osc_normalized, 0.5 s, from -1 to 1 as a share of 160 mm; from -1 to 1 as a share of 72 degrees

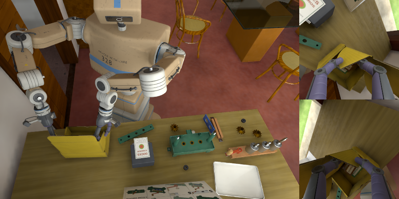R 542 -129 192, 36 25 -90, -46 -79 -40, 29, tips 0 -24 146, 0 22 147. L 445 82 192, 44 -1 -90, 88 -18 43, 30, tips 0 23 146, 0 -23 147. Base. Camera 703 392 1047, -54 -17 -82, -38 93 5

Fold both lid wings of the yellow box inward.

[0.046, -0.042, 0.000, -0.098, -0.064, 0.241, 0.60, 0.000, 0.009, -0.003, 0.000, 0.000, 0.000, -0.007, 0.056, 0.002, 0.113, -0.001, -0.232, 0.56, 0.000, 0.000, 0.000, 0.000, 0.000, 0.000, 0.000, 0.000, 0.000]
